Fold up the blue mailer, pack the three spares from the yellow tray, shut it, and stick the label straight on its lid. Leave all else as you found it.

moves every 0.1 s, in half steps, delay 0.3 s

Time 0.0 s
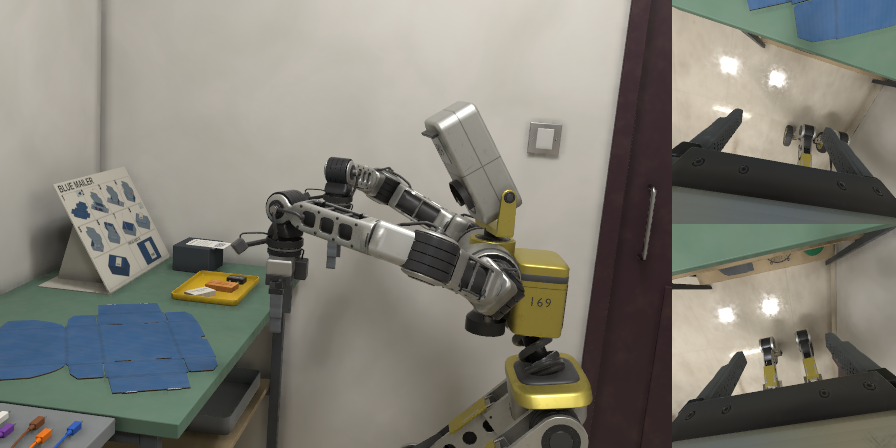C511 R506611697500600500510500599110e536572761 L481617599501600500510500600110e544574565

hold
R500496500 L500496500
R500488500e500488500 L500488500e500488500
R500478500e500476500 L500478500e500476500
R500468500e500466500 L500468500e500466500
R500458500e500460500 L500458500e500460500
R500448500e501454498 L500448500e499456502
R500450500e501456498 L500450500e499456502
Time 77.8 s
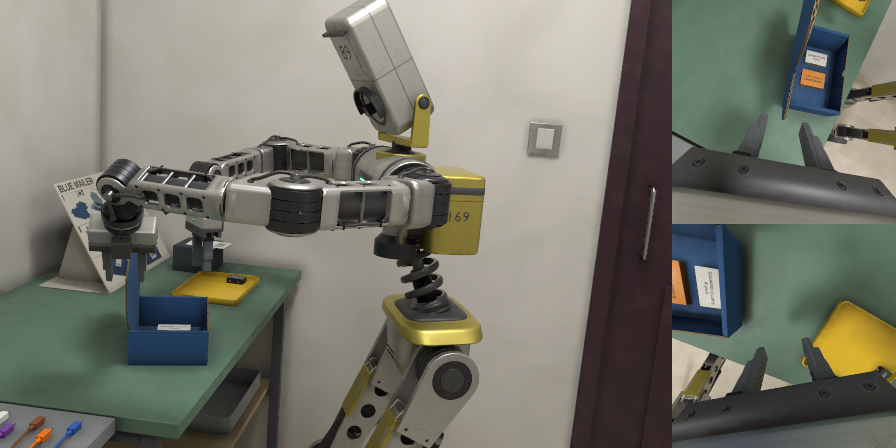C511 R431618695500600499441501581049e471555755 L411598588493587549599500515044e486553545

R526504632502452501500
R524506628503452500500
R523512622501452498500
R523528609500458500500
R519540594502466501500
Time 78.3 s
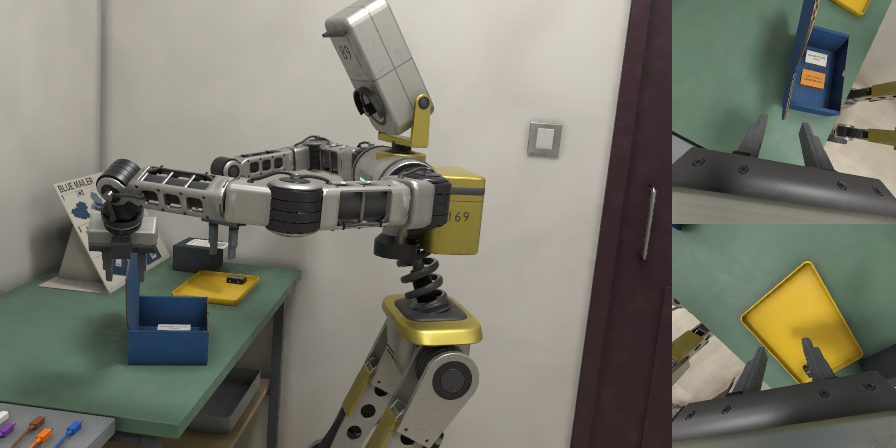C511 R437619728500600499414500550049e493555770 L411598588493587549599500515044e486553545

R514544574503480500500
R511540554
R506524529500498500500
R502510511
hold
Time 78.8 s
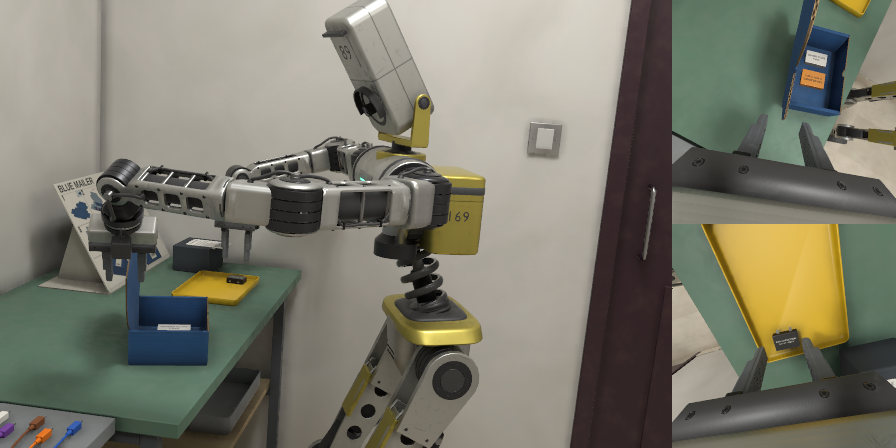C511 R442628754501600500403501523049e508555775 L411598588493587549599500515044e486553545

hold
hold
R500516500500502500519
R500534500
R502542501502502501500
R502542501
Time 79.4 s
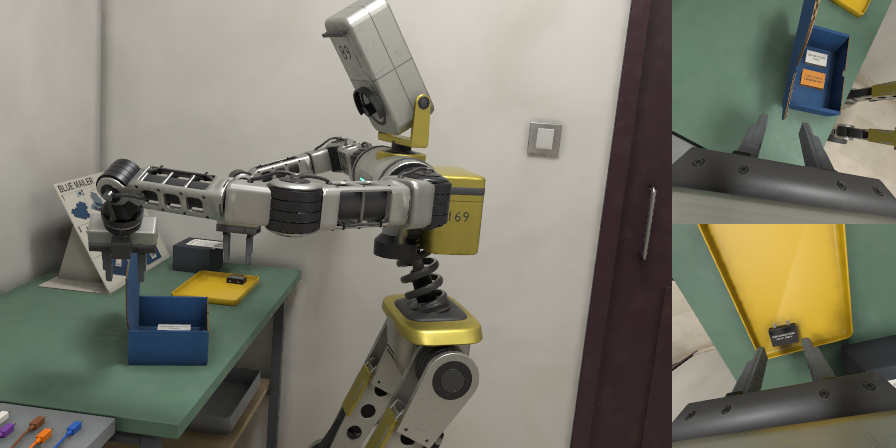C511 R443630757501600500402501522049e509555776 L411598588493587549599500515044e486552545

R502538501499502502500
R500532500
R502518501
hold
hold
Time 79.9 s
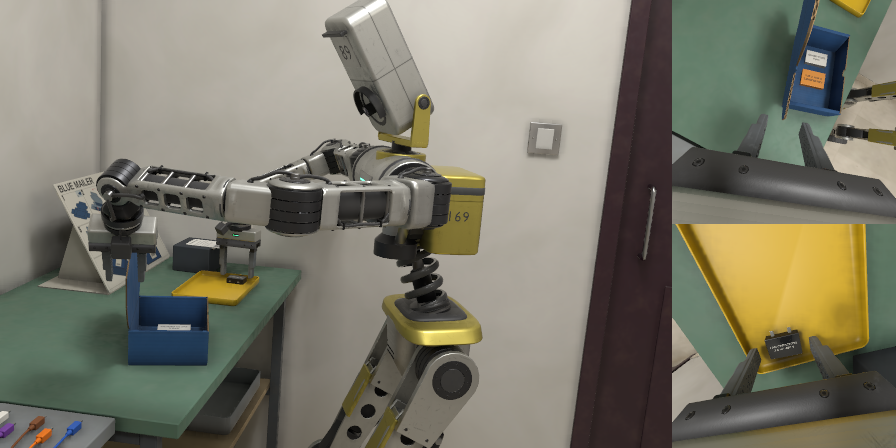C511 R443641757500600500403500524068e506556775 L411598588493587549599500515044e486552545

hold
R500500500500500500460
R500500500500500500460
R500502500500500500460
R500502500501500498490
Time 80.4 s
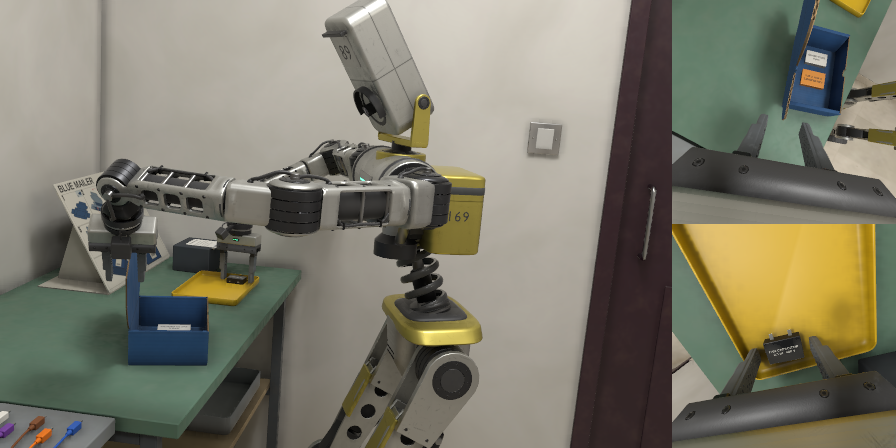C511 R443643757500600500403500524068e506557775 L411598588493587549599500515044e486552545

R500502500501500498490
R500502500500500500490
hold
R500502500
hold
hold
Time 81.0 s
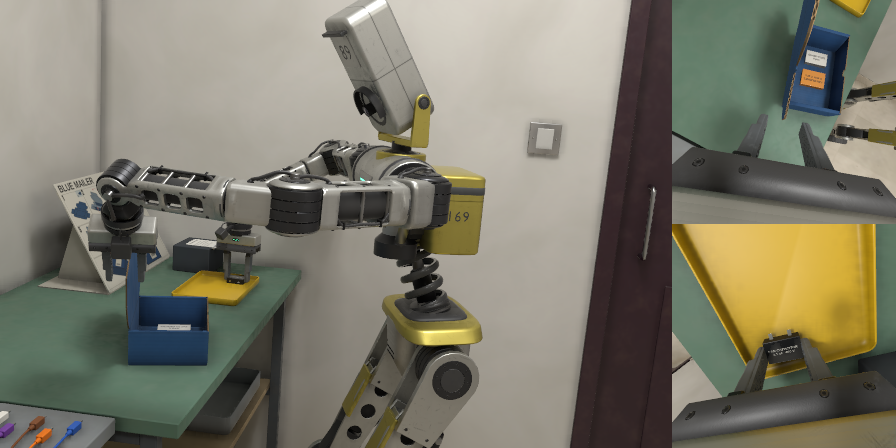C511 R443643757500600500403500524046e506557775 L411598588493587549599500515044e486552545

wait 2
R500464497
R500424490
R495400469500496500500
R492400443500492500500
R489424411500492500500
R485456386498490499500
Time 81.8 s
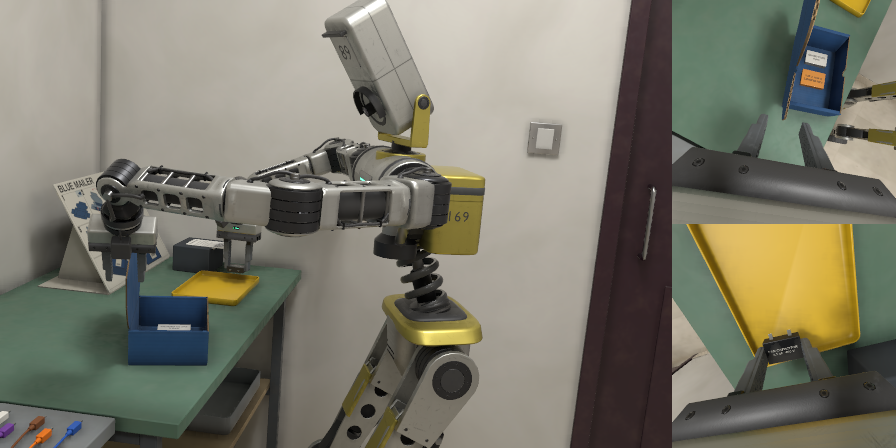C511 R443629754499600500403500523046e509555776 L411598588493587549599500515044e486553545

R482480374498488499500
R484494371500488500500e414506468
R484498371500490500500e410504458
R484498371500490500500e408504449
R484500371498488499500e406506435
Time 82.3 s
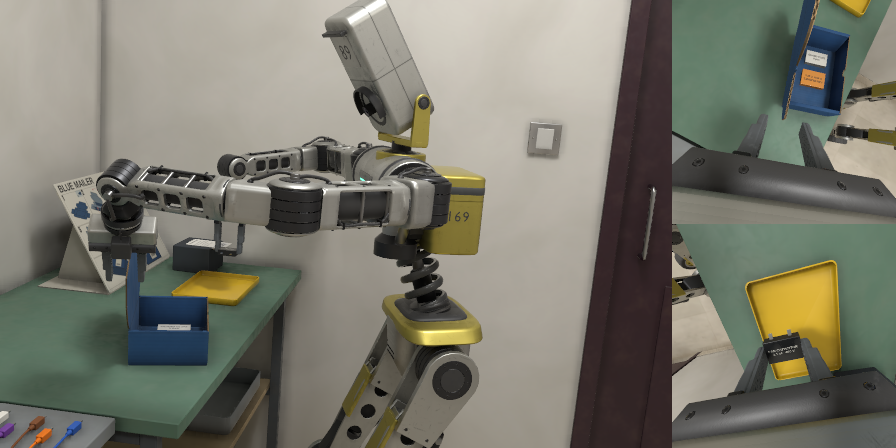C511 R439617727500600500401500514046e498556772 L411598588493587549599500515044e486552545

R483500372498488499500e410508426
R483500372499490502500e416506418
R484500371499490502500
R483498372499490502500
R483498372499488502500
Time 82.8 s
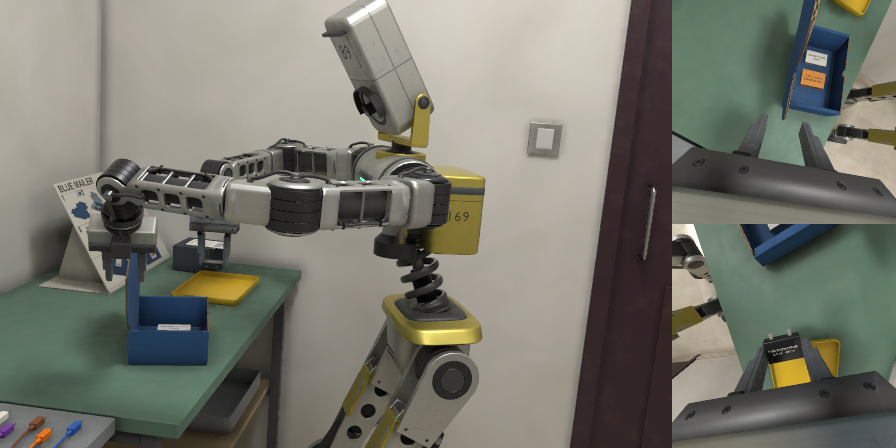C511 R435617688500600501400500503046e468557751 L411598588493587549599500515044e486552545

R486500372500488500500
R486500372498490499500e461500386
R483500372497490500500e472498381
R482500374499488502500e482498374
R484504378499490502500
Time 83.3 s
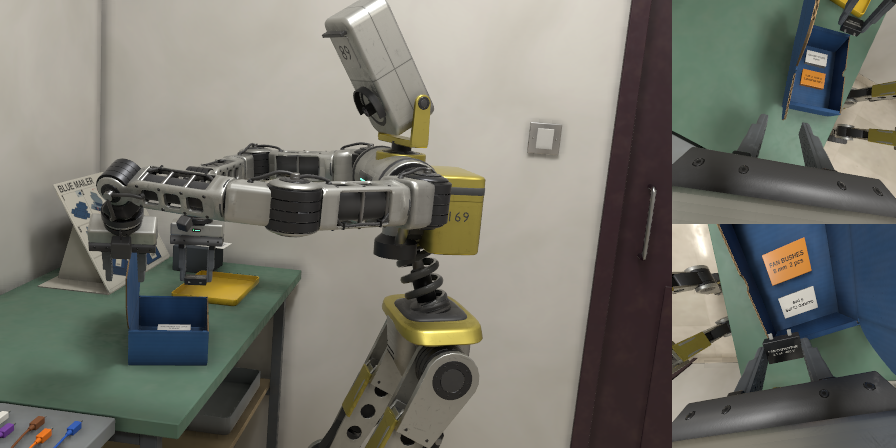C511 R431617655501600501400501493046e454559727 L411598588493587549599500515044e486553545

R487510387499492502500
R492524415
R495532445
R496524475
R496510492
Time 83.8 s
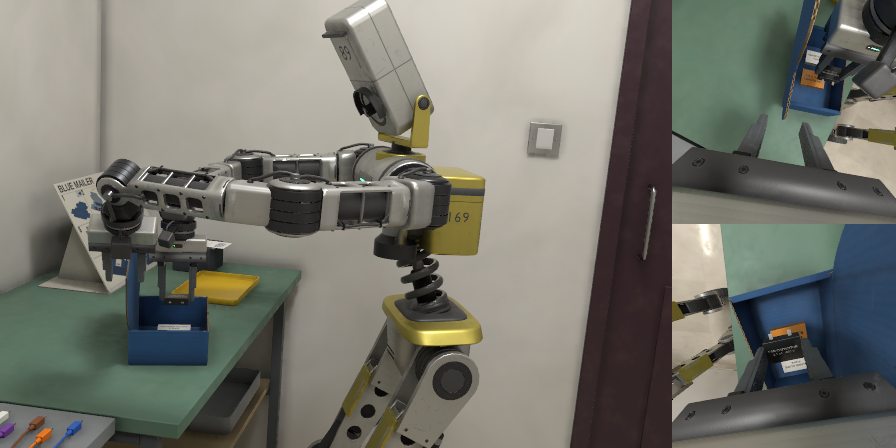C511 R427620621501600501401501485046e452561688 L411598588493587549599500515044e486553545

hold
hold
hold
R500526500
R502554501500498500500
R502568501
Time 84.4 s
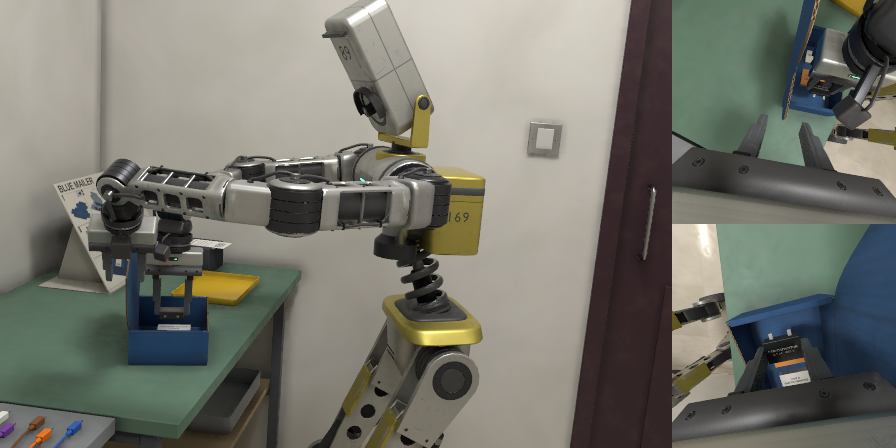C511 R427623617500600500401500485046e453562684 L411598588493587549599500515044e486553545

R502566501e507528493
R502560501
R502548501
R500528500
R500508500
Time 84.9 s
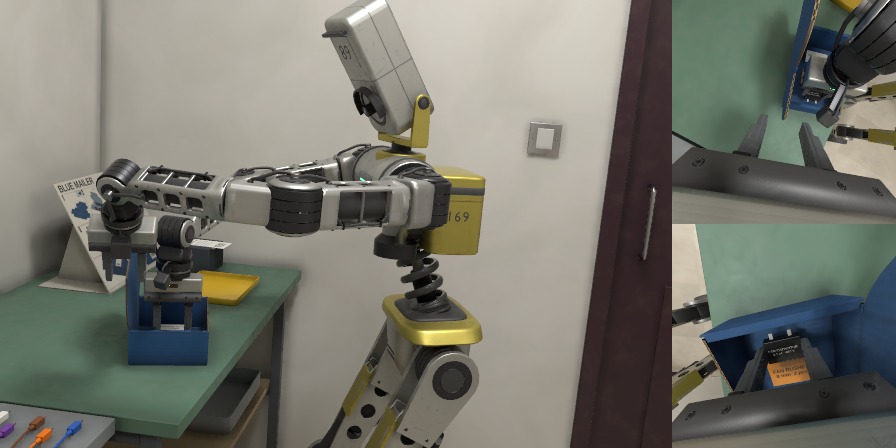C511 R427639617500600500401500484046e455570682 L411598588493587549599500515044e486552545

hold
hold
R500500500500500500510
R500500500500500500509
hold
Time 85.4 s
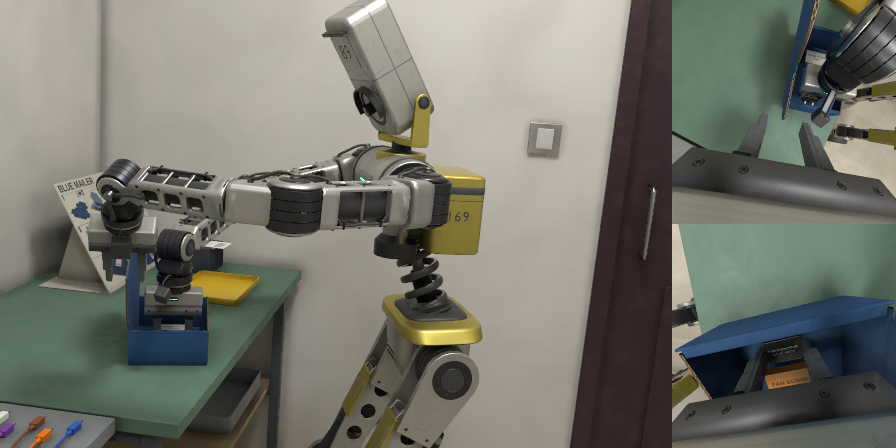C511 R427643617500600500401500484046e455573682 L411598588493587549599500515044e486552545

hold
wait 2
R500492500
R502464501
R503430502
R503402507
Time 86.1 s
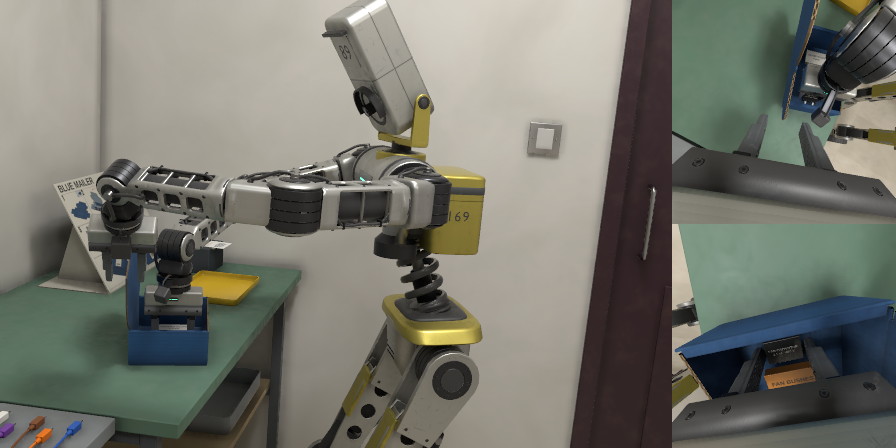C511 R427643617500600500401500484055e455573682 L411598588493587549599500515044e486552545

R502390518e484440533
R496398547494500498500e483444569
R491414575488500496500
R483438596483500496500
R481456607481500496500
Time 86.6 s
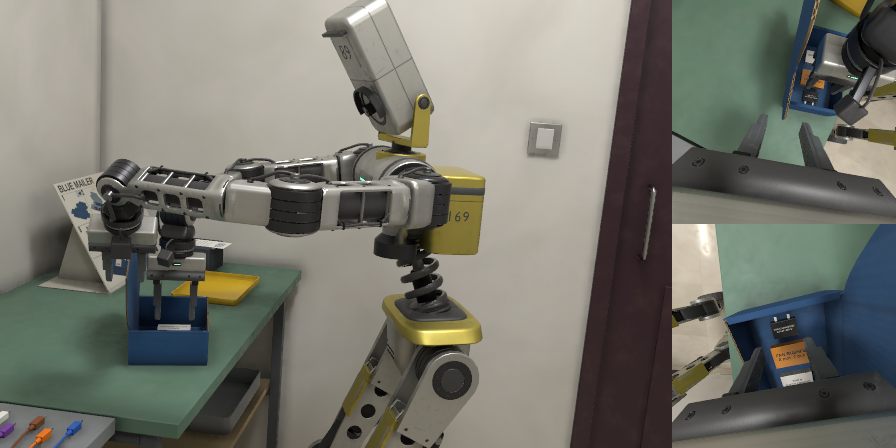C511 R428623619500600500401500484055e452562687 L411598588493587549599500515044e486553545

R482464612479500495500
R480466614479500495500
R479466613479500495500e539498611
R478464610481500496500e542492596
R468466600481500496500
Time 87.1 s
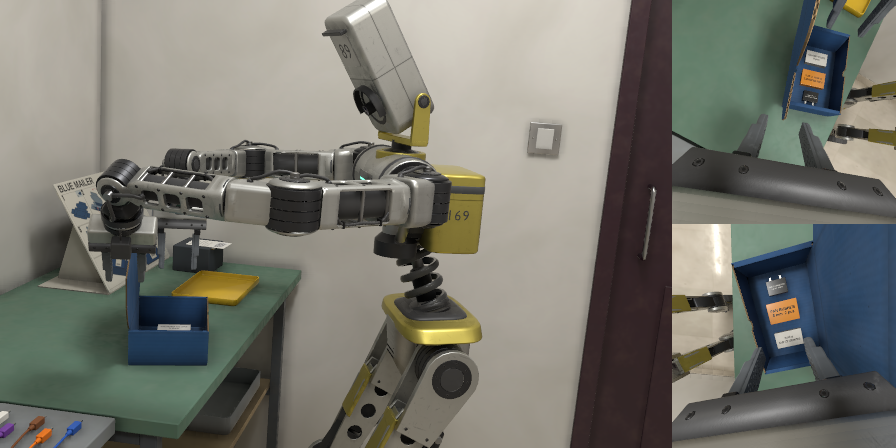C511 R423604648503598481401500484055e454558726 L411598588493587549599500515044e486552545

R454474585479500495500
R434492551481500496500
R421504515481500496500
R428510491482500497500
R444512485486500500500
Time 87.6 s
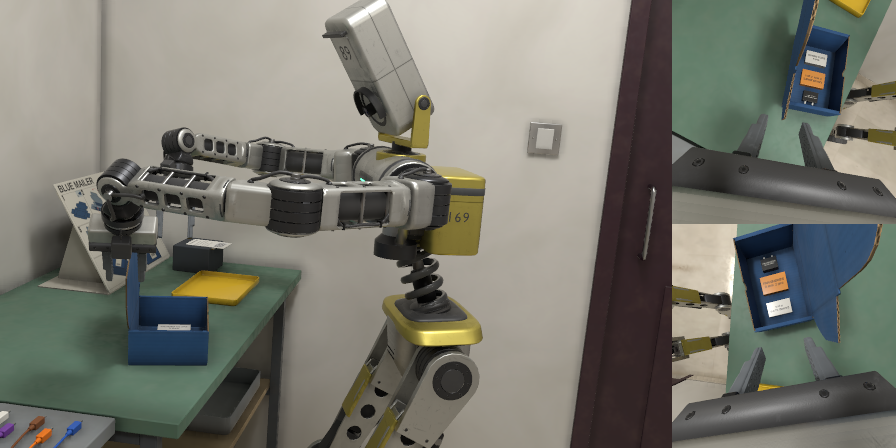C511 R415596674506593464401500484055e462558743 L411598588493587549599500515044e486553545

R468508487
R487504494
R497500498500502500500
hold
hold
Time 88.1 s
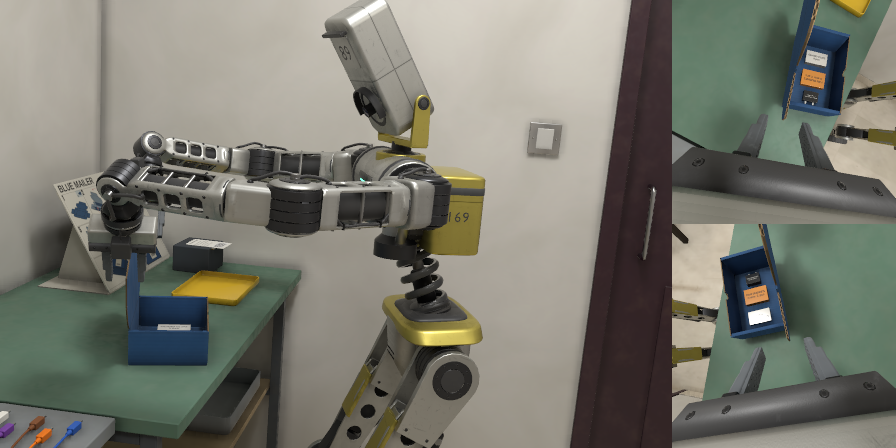C511 R399598674509587451401500483055e457560734 L411598588493587549599500515044e486553545

hold
hold
R499514492500500500489 L503514507501498498500
R500528483501500498500 L502528514
R500534480 L498534516
R501532481e495508489 L498532516
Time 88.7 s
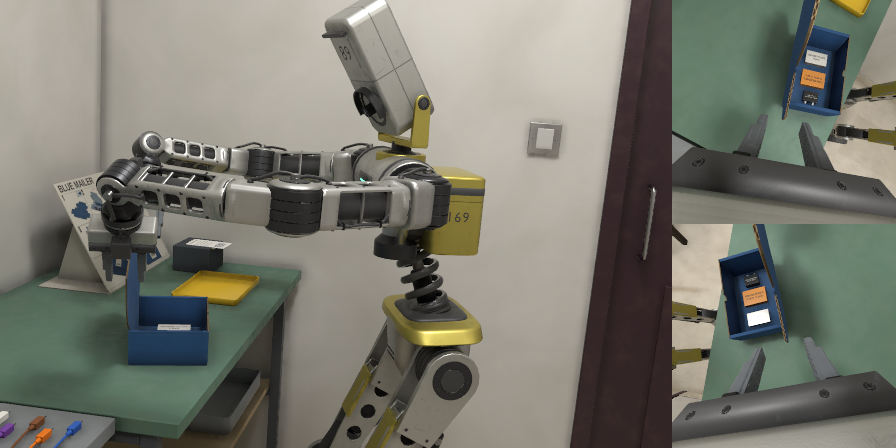C511 R398598673508587450401500484055e457561733 L411598588493587549599500515044e486553545

R503528485e496508492 L500526514
R502522487500498500500e501504496 L501522513
R500514493e500502497 L500514507
Re502500501
hold
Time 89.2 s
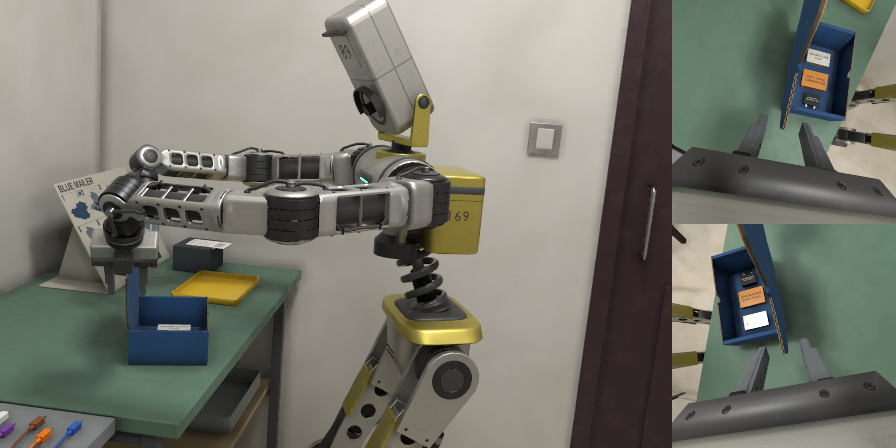C511 R399606669509587451401501484044e456563731 L411606592493587549599499516044e485556546

hold
R500500500500500500460 L500500500501498498460
R500500500500500500460 L499500502501498498460
R501502498500500500464 L499500502500500500460
L500500500500500500488
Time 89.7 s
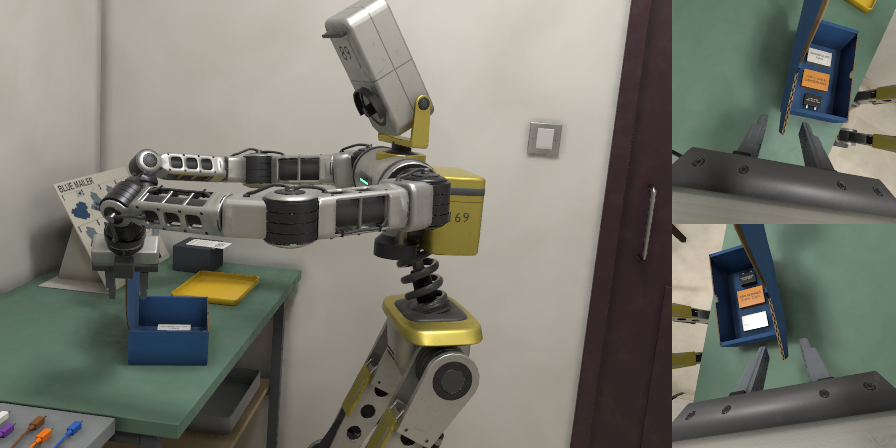C511 R399607668509587451401501483044e456563731 L411608593493587549599499516044e485557547

hold
hold
L500502500
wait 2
R506502499500516500500 L506500502498486499500
R513500499500534500500 L512500504498468499500
R523500499500554500500 L521500508497446500500e540480455
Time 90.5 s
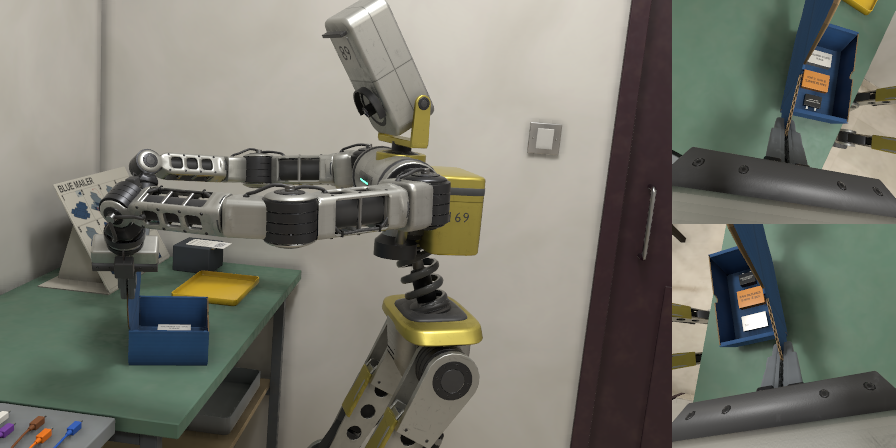C511 R399607668509587451401501484002e456563731 L411608593493586550599498517002e485557547

R528500495500570500500 L525500513498430499500e545472454
R529500491500572500500 L526500519500428500500e536474467
R528500488500568500500 L522500521500432500500e519474484
R526500487499564502500e511502515 L521500522499436502500e505472496
R524502483498564503500e503522500 L520502524500436503500e495488504
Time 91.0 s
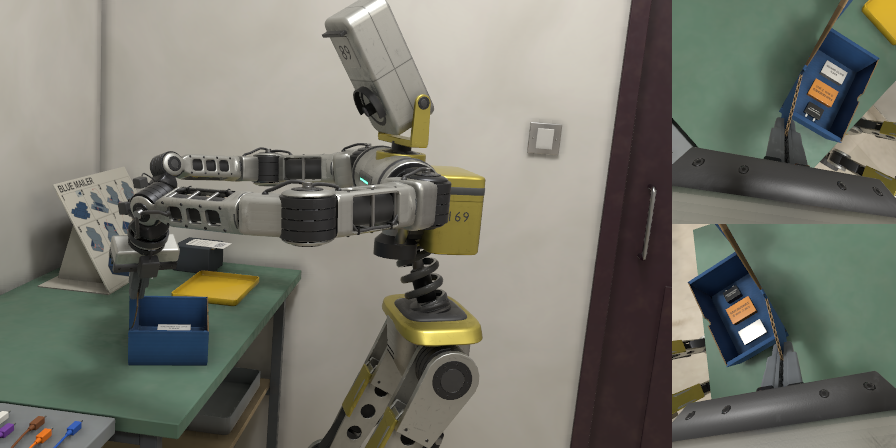C511 R403607667489587452403500523002e462563743 L415608595474587542585499553002e493554538

R522502479498564503500e494540481 L516502526500436503500e485520514
R521504478497566505500e491554471 L515504528501436506500e472548522
R523508475494570513500e486552458 L514508532502430514500e462550532
R526512474490570520500 L516512533502430521500
R524516480489556526500 L517518527503444527500
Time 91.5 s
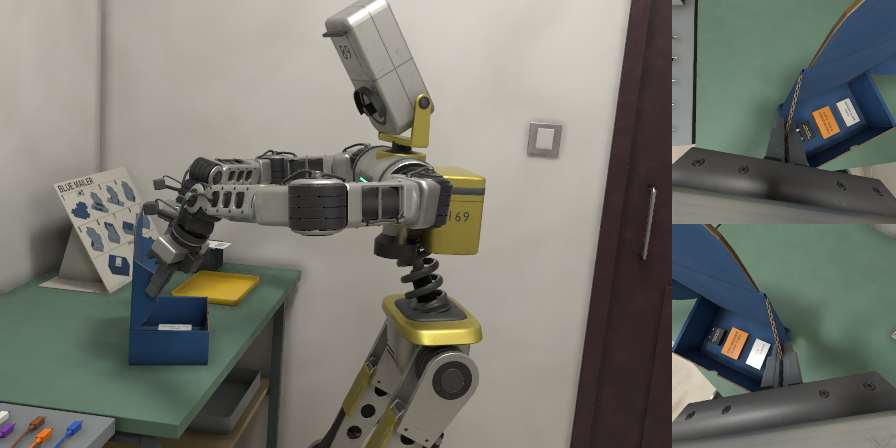C511 R411608663457585470441498580002e464570744 L421608601450585514530502595002e493554538

R524520487487538532500 L518522520503462534500
R521522495490518535500 L519524511499482536500
R518524498493504534500 L518524506496494534500
R516526502494500535500 L518526503494500535500e503534507
R515526503494500535500 L515528503493500534500
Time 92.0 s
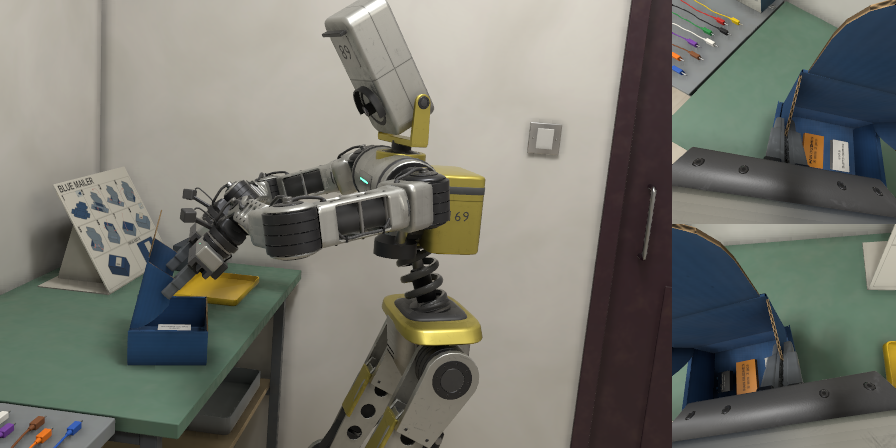C511 R417611659430571490487501599002e463580736 L426611608431571487481499598002e486563546

R513526502496500534500e519528504 L512528504494500533500
R512526501495500531500 L510526503495500531500
R510524500496500529500 L509524501495500528500
R507520500497500525500 L507522500495500524500
R504512501498498513500 L504512501496500512500
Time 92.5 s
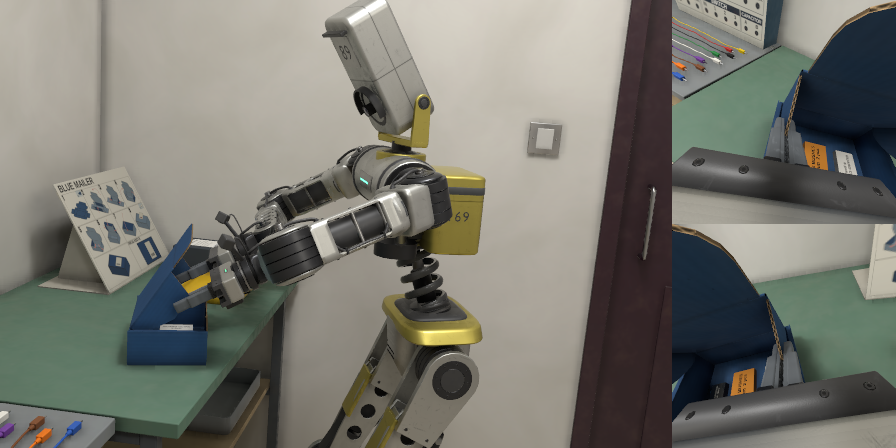C511 R422618659409540488488503599002e470591738 L430618609410540483480497598002e486576550

hold
R500502500500500500500 L499502502
L497502500500500500500
hold
hold
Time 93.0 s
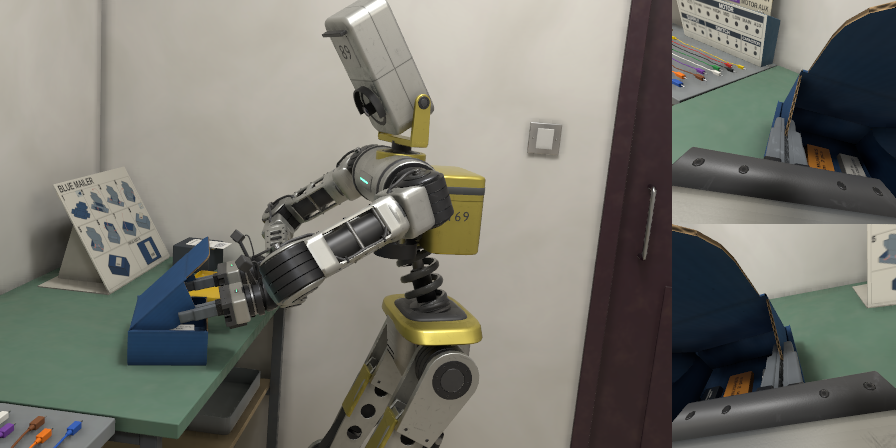C511 R423622659404526487487504599002e472594738 L432622609405526482480496598002e487581552

R501500498501500498540
R501500498501500498540
R500500500500500500540
R499500502500500500515
hold
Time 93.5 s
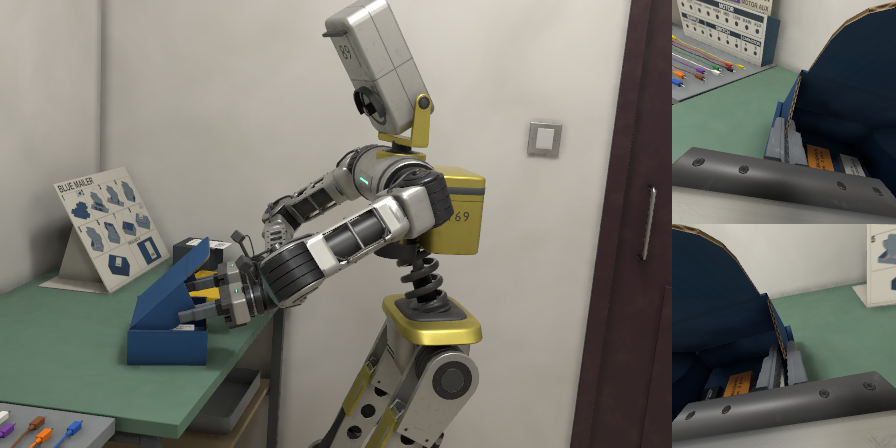C511 R423622659404526487487504599026e472594737 L432622609405526482480496598002e487581552

hold
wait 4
R503496500507498497500
R512486504529486486500
R521476505553476474500e473444517
R529466508566468463500e468432514
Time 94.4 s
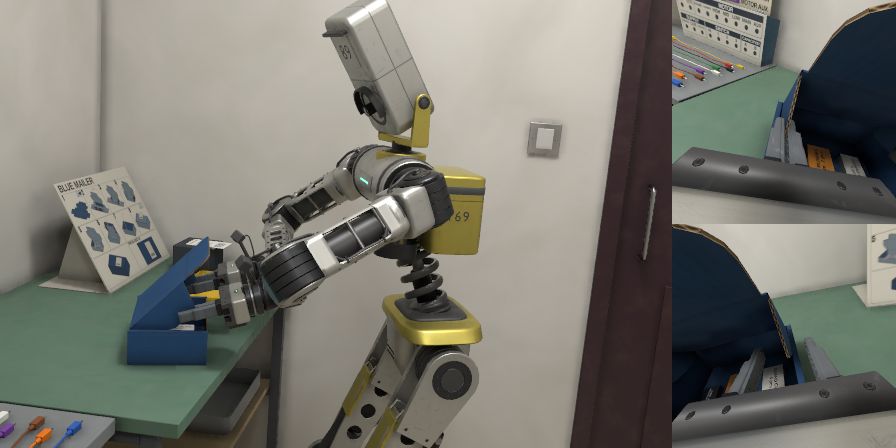C511 R423622659404526487487504599056e472594737 L432622609405526482480496598002e487581552

R533458509570464454500
R531452508556466449500
R525446503537472448500
R523442502528476446500
R523436499526476443500
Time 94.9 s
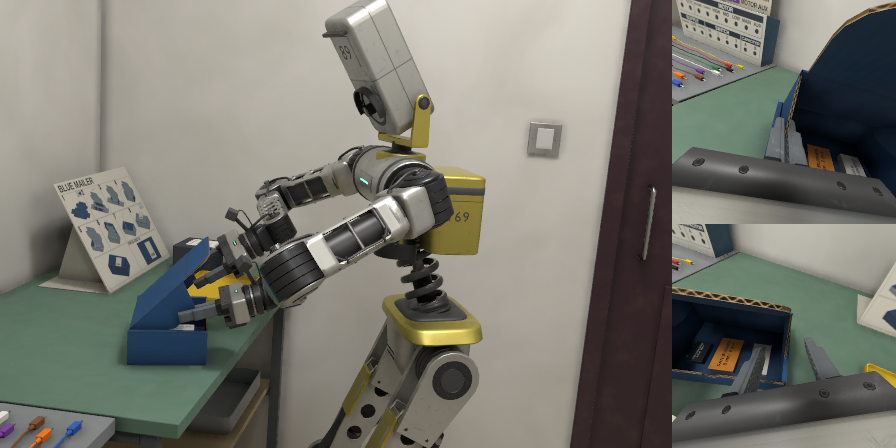C511 R430613661422562486456462582056e464576740 L432622609405526482480496598002e487581552

R522426496524474436500
R520420492522470435500
R496430465524446446500e467424432 Le500500500
R463448432522420462500e465418404
R452476412515418479500e474438395
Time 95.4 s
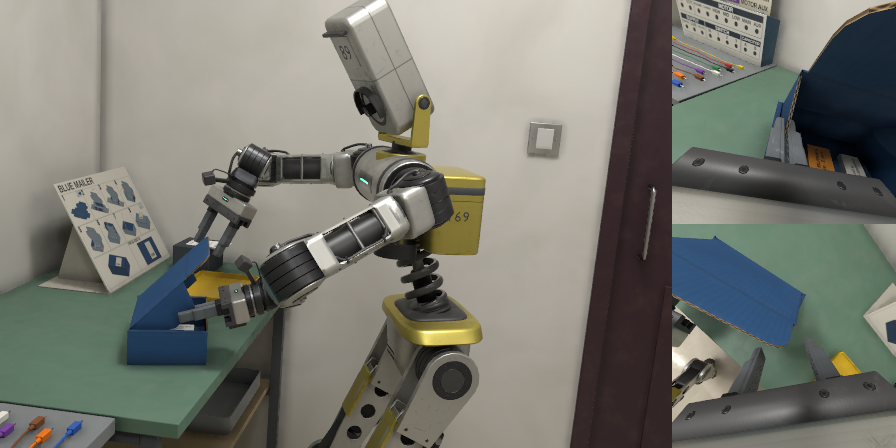C511 R437595661470595493420479556056e457559734 L432622609405526482480496598002e487581552

R459508407507426490500 Le496498502
R478528418502448497500
R502538435501474496500
R518544464500490497500
R524546490
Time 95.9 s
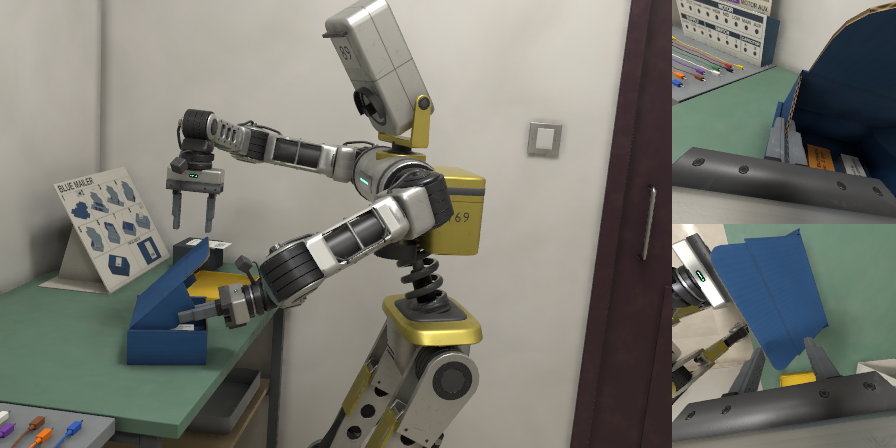C511 R429587641498600500400498491056e450546707 L432622609405526482480496598002e486580552

R523544502
R515540503 L500500500
R507534500497500510500
R502528501497500522500
R497524500494500535500
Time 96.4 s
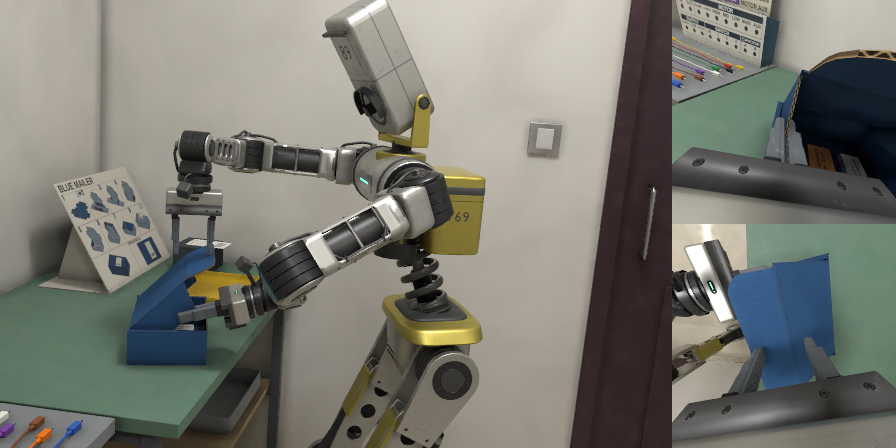C511 R434598635500600500401500484056e450552705 L432622609405525482480496598002e487580552

R494522501493500544500
R493520500494502543500
R488520499494502535500
R484520498495500521500
R481520499498500506500
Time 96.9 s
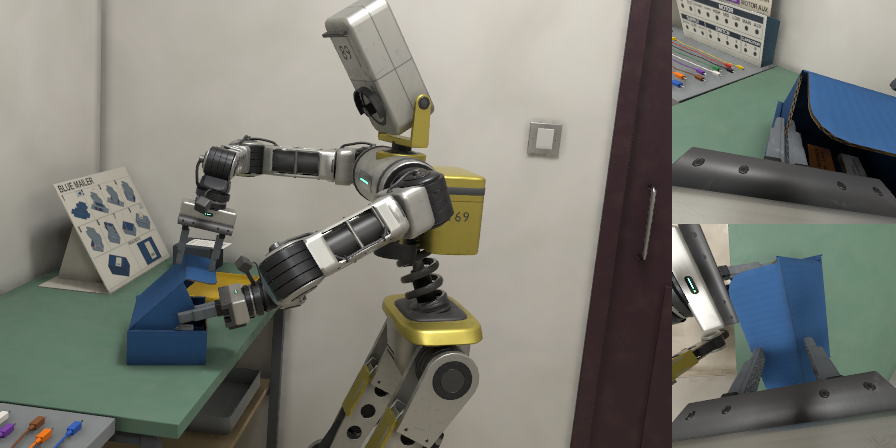C511 R434604635472596495405472484056e450554710 L432622609405525482480496598002e487580552

R475522497503500490500
R473524496505500476500
R473522496503502468500
R473520496504502463500
R481512496503500475500
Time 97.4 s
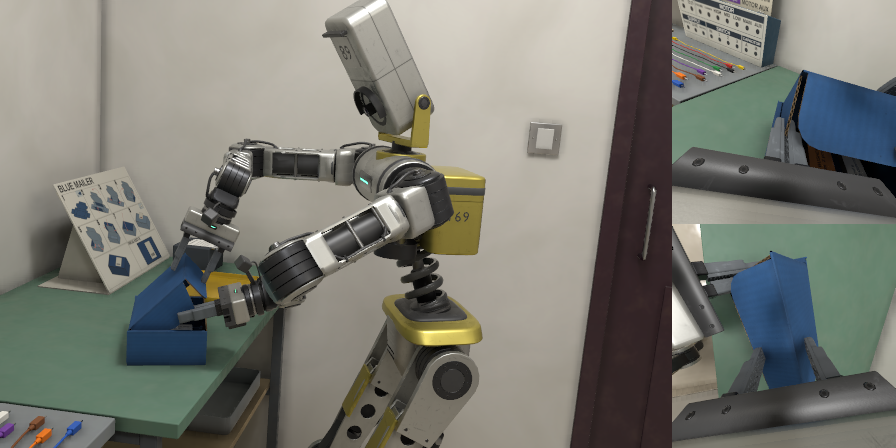C511 R430608635464593494408464484056e450556710 L431622609405526481480497598002e486580552

R491504499501500491500
hold
hold
R496498499497502518480
R497496500494502533500
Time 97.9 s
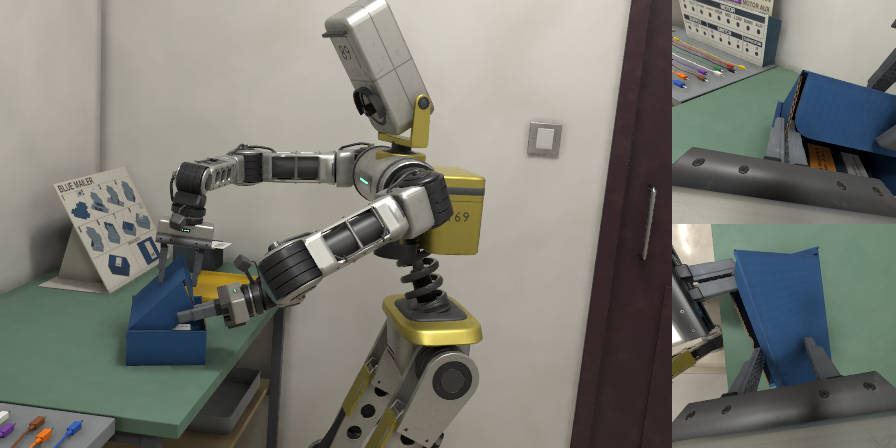C511 R426612634489599498402489483056e450558705 L431622609405526480479497598002e486580552

R500494500493502534500
R501494498495500528500
hold
hold
R497500500499502502500
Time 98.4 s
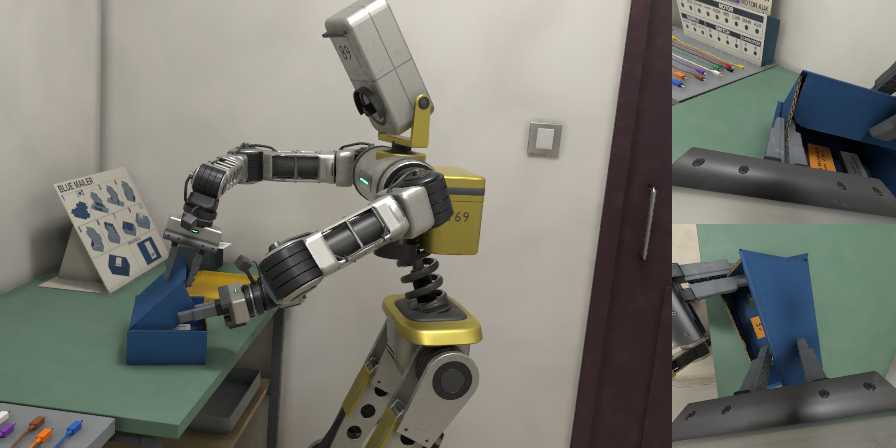C511 R426611634471596495406471484037e450557708 L431622609405526481480497598002e486580552

hold
hold
L502502501502502501518
hold
L502500501
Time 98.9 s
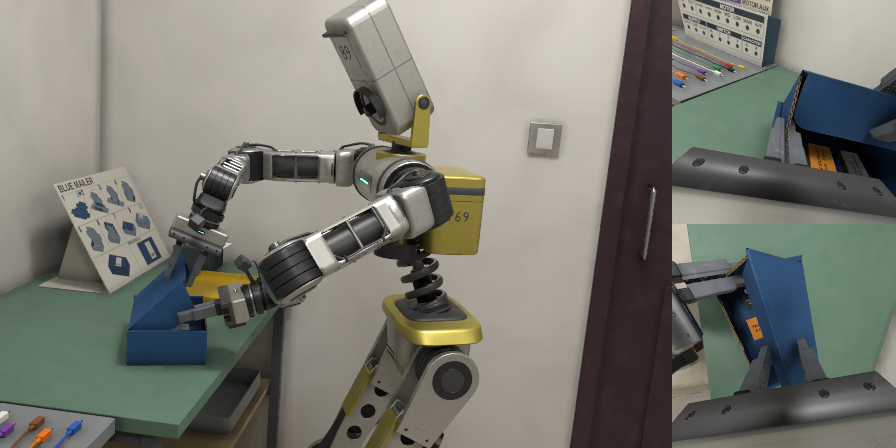C511 R426611634465593494408464485037e450557709 L431622609405526481479497598002e486580552

L500500500500500500500
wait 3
L501498498
L507500500498502499500
L536504498496510492500
R500502500500500503500 L562508492490520480500e521478461
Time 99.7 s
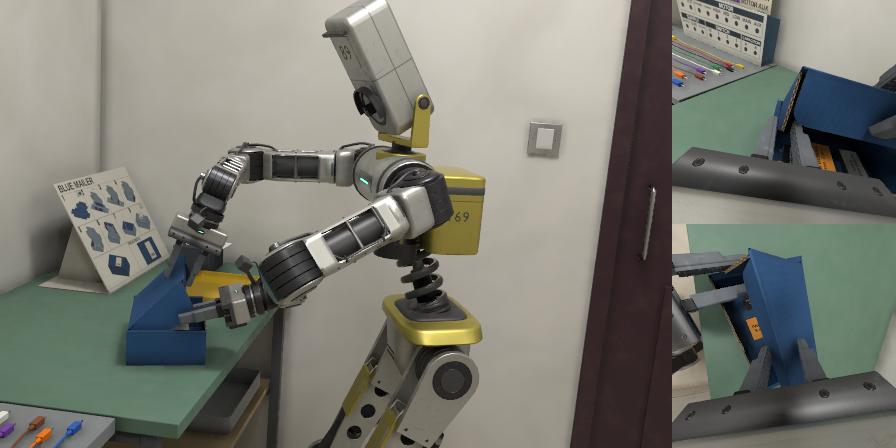C511 R426611634465593494408464485037e450557709 L432622609405526482480496598020e486580552

R506512502500500514500 L540504485479542460500e529422432
R513522502497500525500 L506498475471560445500e544372414
R513528502496500527500 L494494474472560446500e557382423
R512526501495500524500e500508503 L493492478478552452500e547404455
R510526503495500524500e502518501 L491490479478548455500e523402485
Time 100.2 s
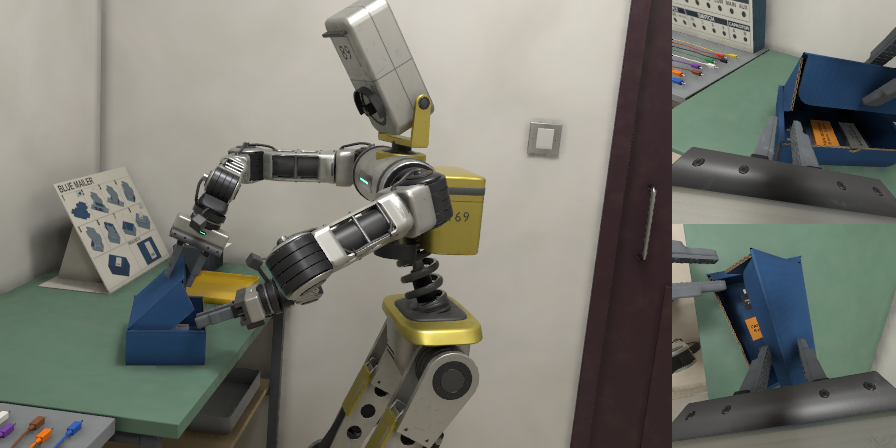C511 R426611634460592494410460485037e450558709 L441623607409541495498508600020e491572543

R509524501498500520500 L491490481481542462500e505402506
R506522502497500518500 L493492483484536467500e494408523
R506520502497500515500 L496494482483534468500e488420531
R504520501497500515500 L492492480484532471500e489446526
R504522501497500518500 L490490490483534468500e479486522
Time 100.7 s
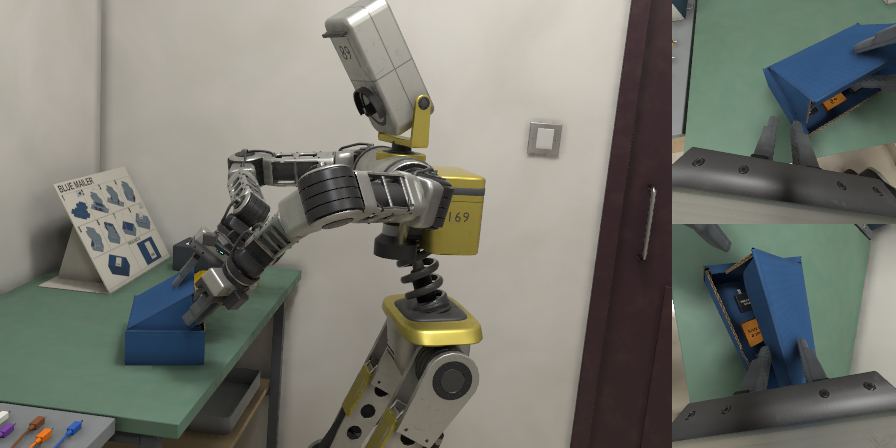C511 R429617634440579490422439487038e451562710 L439621601441578520552518584020e500543533

R504526501498500520500 L485488521480540459500e454518534
R504524501498500520500 L486488554481548457500e431524559
R504516501498500513500 L489492578490550473500e434518568
R502508501 L489500578497546490500e448520559
L491508550498542499500e469520537
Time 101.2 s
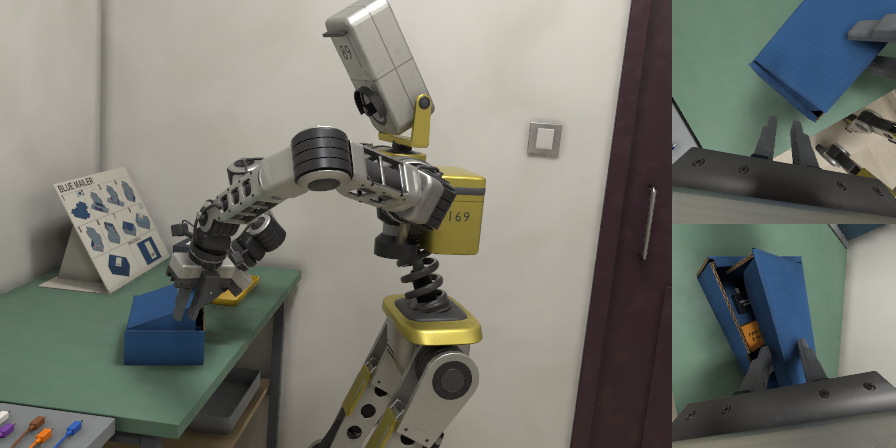C511 R430622635426567488434426489038e451566708 L436618599476595520580508559020e494534541

L494508523499536502500e484514518
R500502500 L497506508502522501500e494510505
L499502504502508501500
hold
L498500499
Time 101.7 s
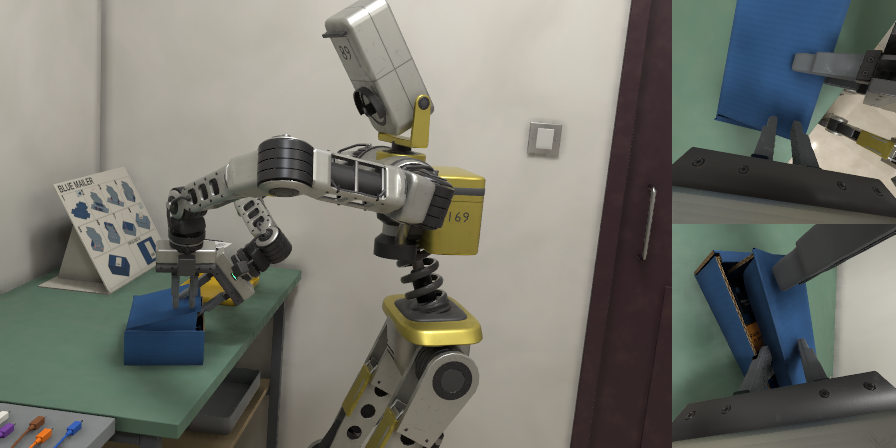C511 R431624635423562487439421490038e452569707 L433618614496598520598500520020e481539554

hold
hold
R500502500500500500504
hold
R500500500
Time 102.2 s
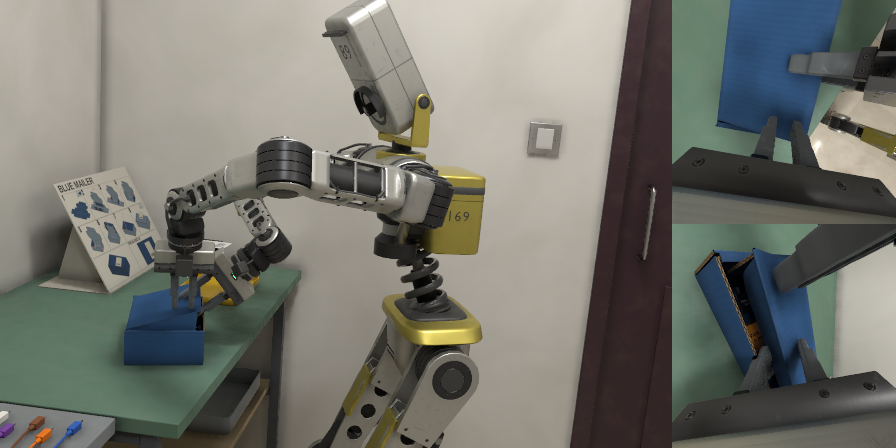C511 R431624635423562487439422490038e452568707 L433618615496598521599500517020e481539554

hold
R500498500
R503496500
R509492501
R520482502
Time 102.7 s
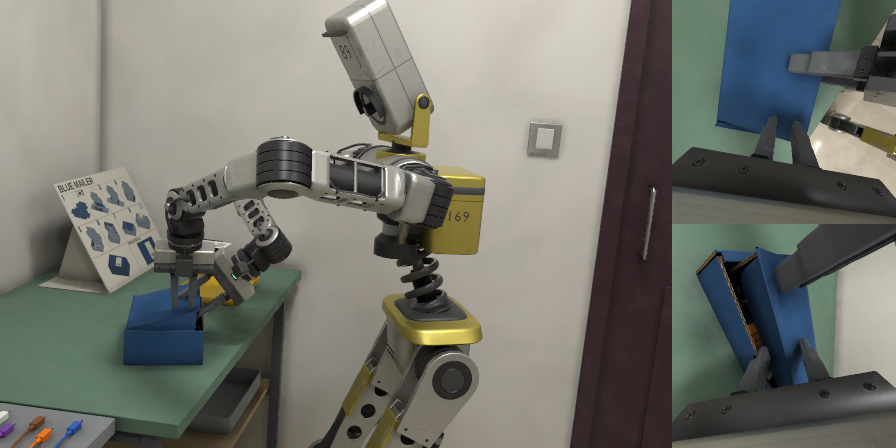C511 R431624635423562487439422490042e452569707 L433618615496598521599500517020e481539554

R532472503 L502504501
R541466505 L504508501
R543462506 L504514501500498500500
R534460507 L504520501
R525464506 L506526502
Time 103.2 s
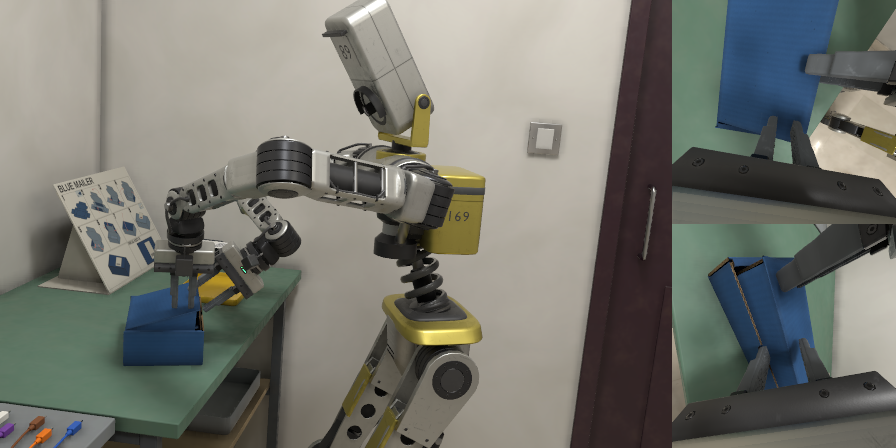C511 R437620636423562487439422490042e451568707 L433618615496598521599500517020e481539554

R518468503 L506530502
R513474502 L504528501
R509486501 L503524500
L502522501
L500518500
